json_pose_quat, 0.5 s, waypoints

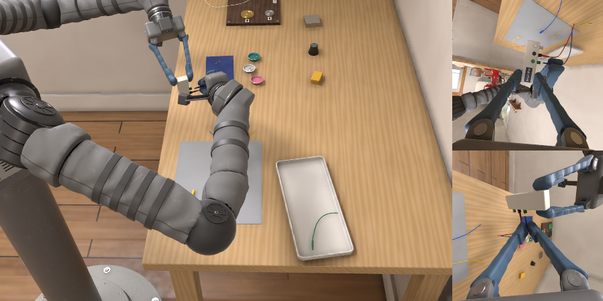R 524 -119 968, 29 82 -49, 17 46 87, 2. L 472 -88 1008, -30 -82 -49, 94 -34 0, 26. Camera -94 -1005 1872, 41 54 -73, 76 -64 -5
{"right": {"position": [0.524, -0.119, 0.968], "rotation": [0.085, 0.148, 0.850, 0.498], "gripper": 0.002}, "left": {"position": [0.472, -0.088, 1.008], "rotation": [0.289, 0.708, 0.495, -0.412], "gripper": 0.026}}

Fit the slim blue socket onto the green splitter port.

{"right": {"position": [0.520, -0.117, 0.966], "gripper": 0.000}, "left": {"gripper": 0.000}}
